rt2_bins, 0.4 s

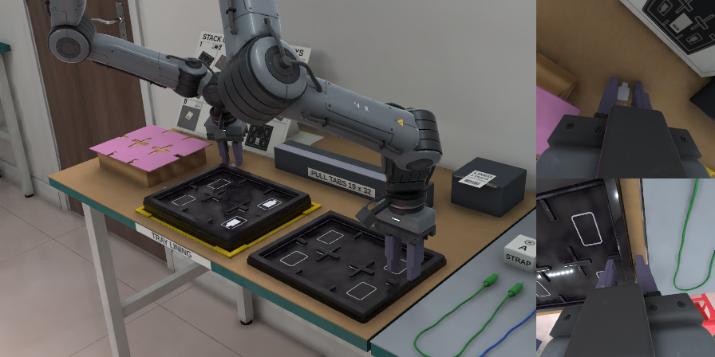R 158 -488 48, 0 0 -100, -2 -100 0, 32. L 350 176 16, 18 10 -98, 48 -88 0, 26. Base. Camera -727 -1087 732, 62 66 -42, 70 -71 -7

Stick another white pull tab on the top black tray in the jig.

0 128 128 128 128 128 128 167 128 128 127 128 128 128 193 128 128 128
